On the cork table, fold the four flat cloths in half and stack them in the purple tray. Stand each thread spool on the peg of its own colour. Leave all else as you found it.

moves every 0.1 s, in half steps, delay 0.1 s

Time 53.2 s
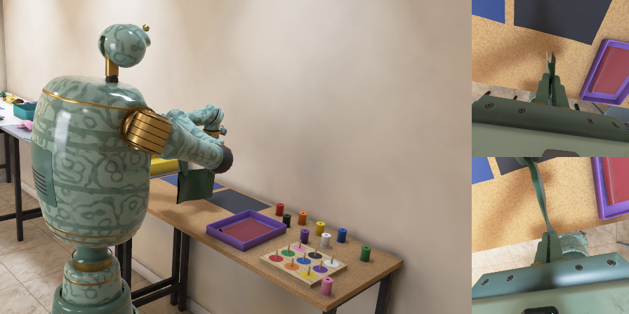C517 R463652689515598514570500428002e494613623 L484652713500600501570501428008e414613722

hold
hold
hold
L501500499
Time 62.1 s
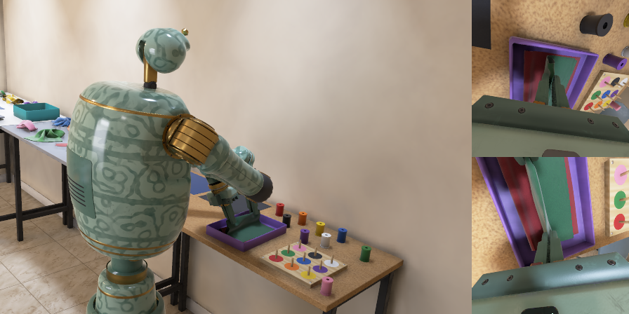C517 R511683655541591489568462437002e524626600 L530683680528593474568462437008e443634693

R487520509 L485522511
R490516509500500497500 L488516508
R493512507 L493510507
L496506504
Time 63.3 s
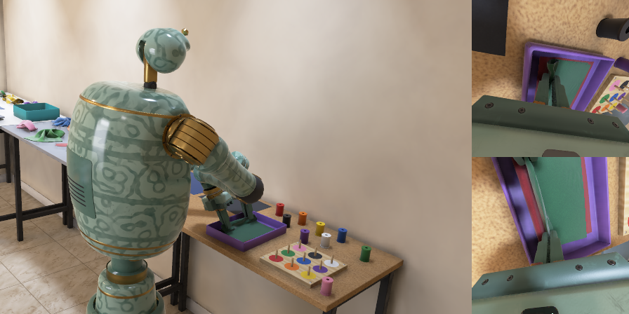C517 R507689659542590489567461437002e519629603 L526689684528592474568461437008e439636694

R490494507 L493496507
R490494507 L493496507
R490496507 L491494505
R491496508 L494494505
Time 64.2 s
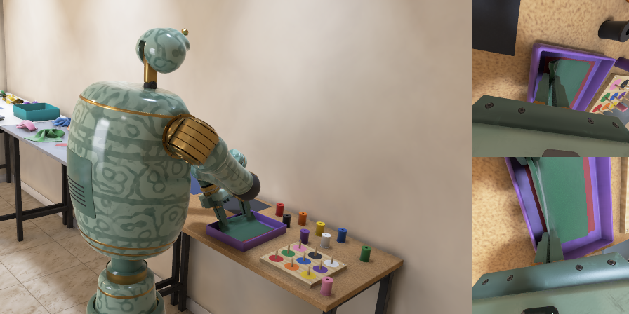C517 R505688661542590489567461437002e516628605 L524688686528592474568461437008e437636696

L500500500500500500508
hold
hold
hold
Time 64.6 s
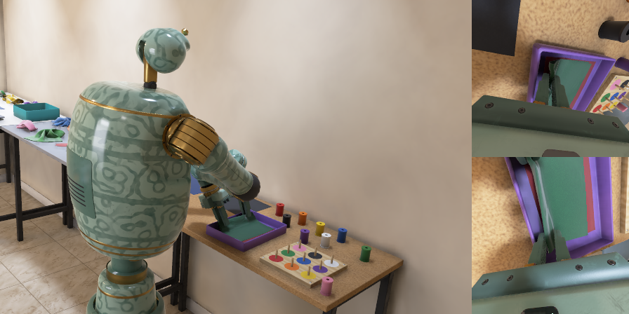C517 R505688661542590489567461437016e516628605 L524688686528592474568461437008e437636696

hold
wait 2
R499496501 L499498499
R499494501 L497494500
R497488503 L494488503
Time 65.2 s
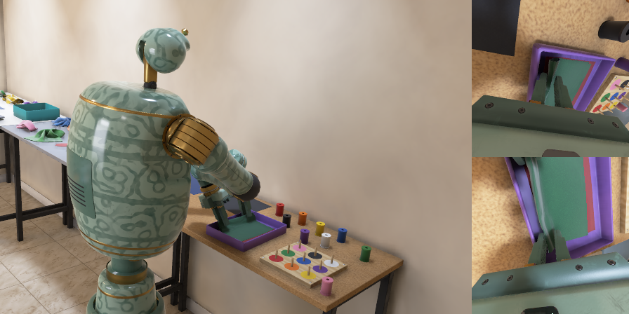C517 R505688661542590489567461437016e516628606 L524688686528592474568461437016e437636696

R494482505 L494480505
R490474507 L493472507e493498507
R488466508 L490466509
R488462511 L487464509
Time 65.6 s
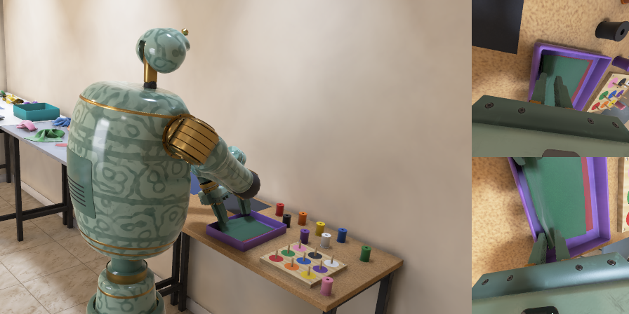C517 R503684662542590489567461437016e516627607 L523684687528592474568461437016e435636697

R488460511 L487460512
R488464508 L488464508
R490470507 L490470507
R494478505e505474514 L493478504
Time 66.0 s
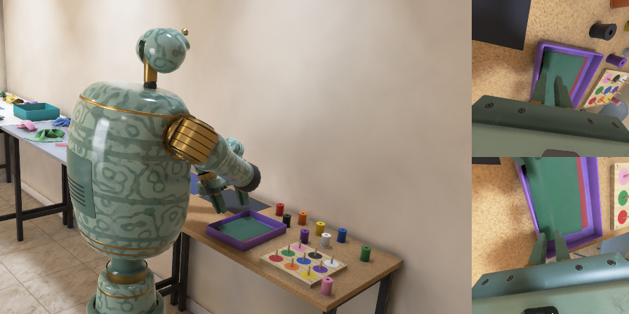C517 R501676665542590489568461437016e516622610 L521676689529592474568461437016e433634701

R496486504e506474513 L496486504
R497492503e504482507 L497492503
hold
hold
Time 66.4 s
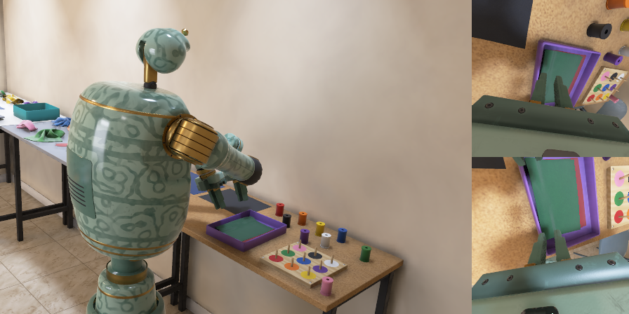C517 R500673666542590489567461437016e517617613 L519673690528592474568461437016e432632702

hold
B500503500
B500510500
B501520500
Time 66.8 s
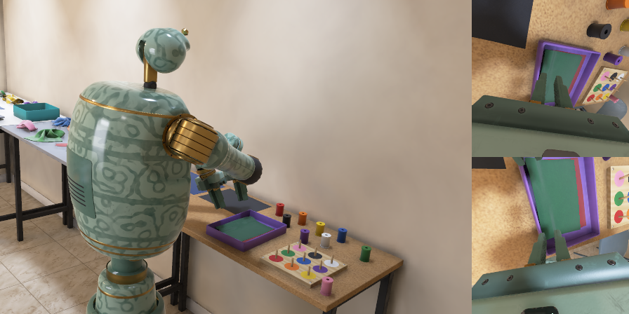C517 R500673666542590489567461437016e517617613 L519673690528592474568461437016e432632703

B502531500
B502540500
B502547499
B502551499
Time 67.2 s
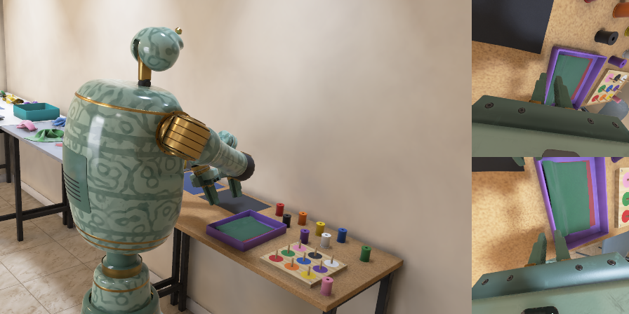C517 R493673676542590489567461437016e510617623 L512673700528592474568462437016e425632712

B502554500
B502553500
B502550500
B502544500
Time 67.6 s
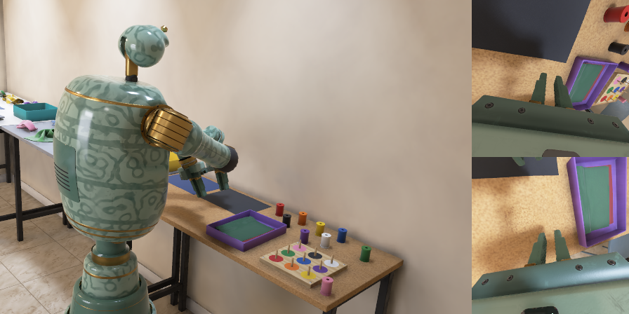C517 R480673694542590489567461437016e497617641 L499673718528592474568461437016e412632730

B501536500
B501527500
B501517500
hold
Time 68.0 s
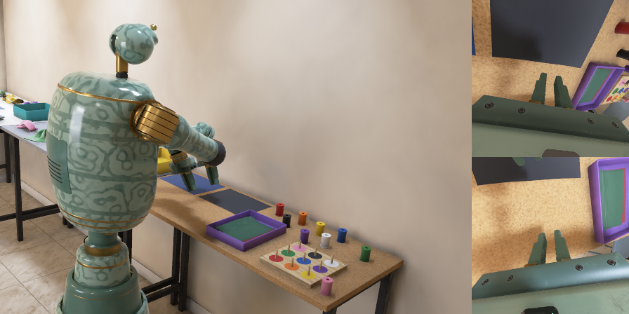C517 R470673707542590489567461437016e488617654 L490673731528592473568461437016e403632743

hold
hold
hold
hold
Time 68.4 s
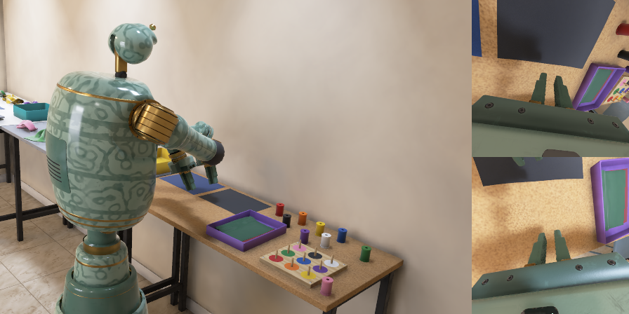C517 R470673708542590489567461437016e487617655 L489673732528592474568461437016e402632744

L497500503
L494500505503500503506
R501500499 L482500516505502506500
R504500502501500501503 L470502530509502510508
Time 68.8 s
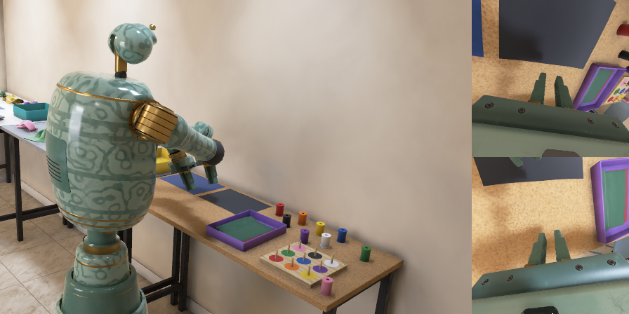C517 R470673708542590489567461437016e487617655 L489673733528593474568462437022e402632745

R510502508503500503500 L457506544516502515500
R516504512504500504503 L449506557519504518508
R529508517507502507500 L443506562519504521500
R541512525509502510506 L442506561520504522506
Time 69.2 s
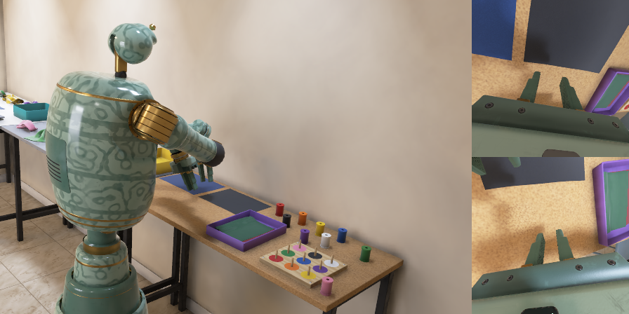C517 R472673709540591490568463437023e487618654 L480674742518597484570476432038e399629749

R554516533514502512500 L449508554520504519500
R559520538516502515506 L458506546516504515500
R563522540516502515500 L468508534511502512500
R563522540516502515506 L478508523508500509500
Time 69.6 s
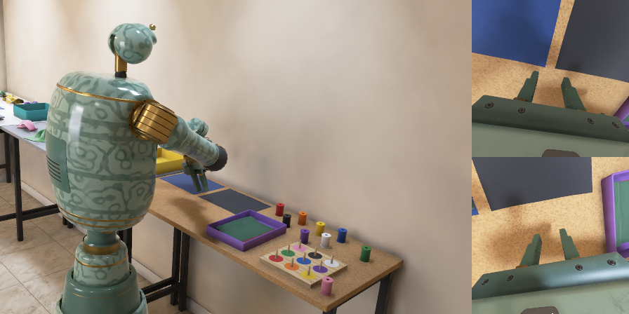C517 R482677716531595497569475432035e490621650 L470676753504600496570494428044e395626753

R559522538516502515500 L488506511
R553522535513502515503 L497504503501500501503
R547524531514502512500
R540526526512502511500 L499502499
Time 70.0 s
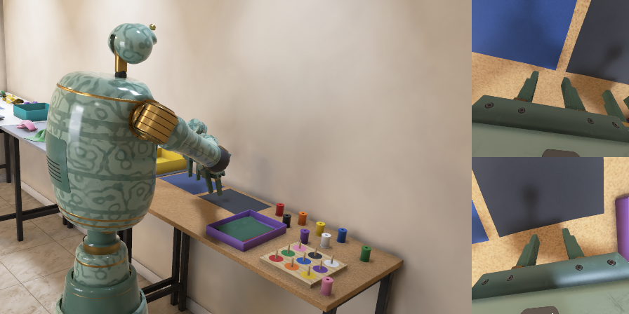C517 R495682724521598507570490429044e491621649 L467677757500600500570500428047e394625754

R532526520510500508500
R521526514507500505500
R511524509
R504520504501500501503
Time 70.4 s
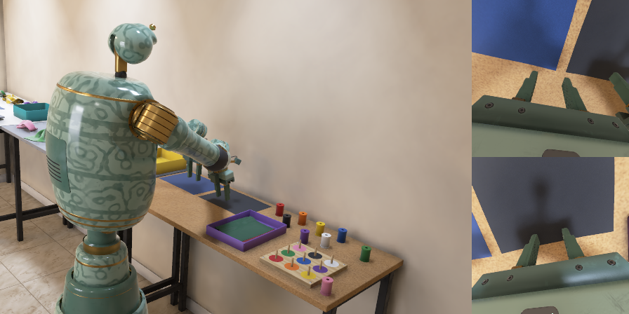C517 R502688728515598513570499428044e490621650 L466678757500600500570500428047e394625753

R499516501
R499514499
R500510500
hold
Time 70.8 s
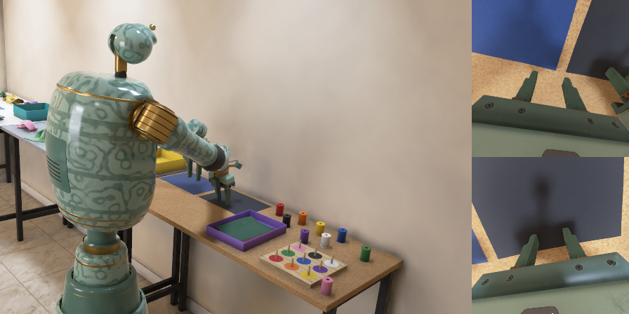C517 R502692729514598513570500428047e488621652 L466678757500600500570500428047e394625753

hold
R499500499
R499500499
hold
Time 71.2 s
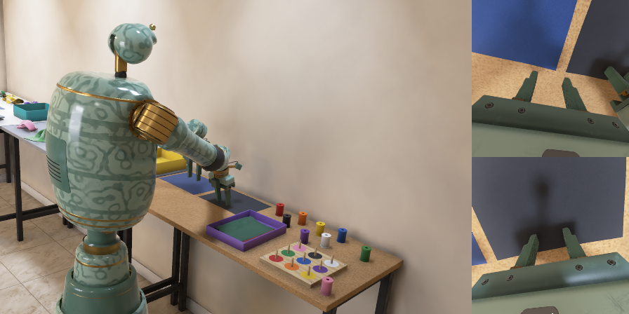C517 R502692729514598514570500428047e487621652 L466678757500600500570500428047e394625753

hold
R500500500
R500502500
R500506497
R500508497
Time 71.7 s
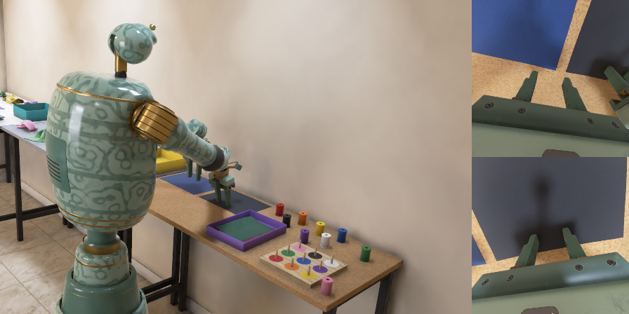C517 R502693729514598513569500428047e487621652 L467678757500600500570500428047e394625753

R501506499
R500504500
R501504499500500500497
hold
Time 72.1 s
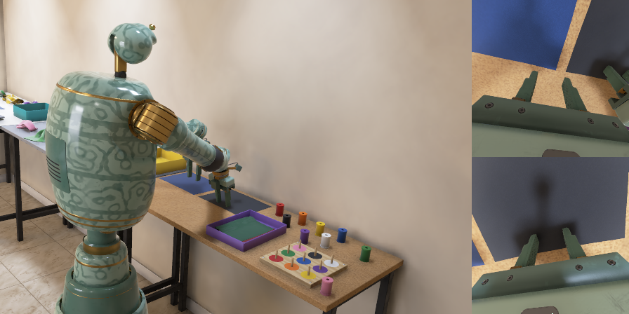C517 R503694729514598514570500428045e487622652 L466678756500600500570500428047e394625753

hold
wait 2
R499504496
R496504493
R491504490500500500503
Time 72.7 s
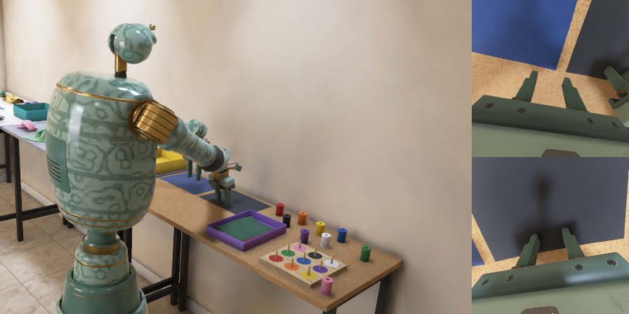C517 R502694729514598514570500428044e487622652 L466678757500600500570500428047e394625753

R487504485
R481504479
R477504475500500500497
R470504470
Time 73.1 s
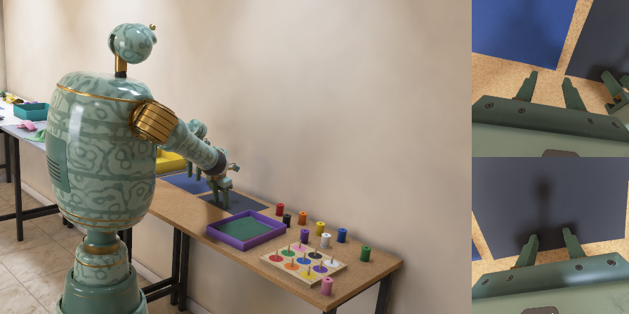C517 R500694726515598514570500428047e489624648 L466678757500600500570500428047e394625753

R466504466
R464504463499500501509
R464504463
R461504463
